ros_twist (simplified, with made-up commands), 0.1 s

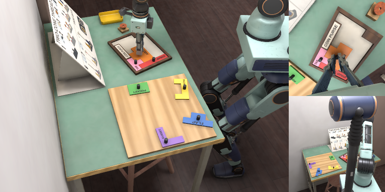R 524 -20 38, 1 0 -100, -19 -98 -1, 12. Base. Camera 507 1073 980, 0 -66 -75, -100 -1 1

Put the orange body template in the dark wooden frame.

twist: {linear: {x: 0.000, y: 0.000, z: 0.000}, angular: {x: 0.00, y: 0.00, z: 0.00}}
gripper: {position: 0.023}
cmd_vel: {linear: {x: 0.000, y: 0.000}, angular: {z: 0.00}}
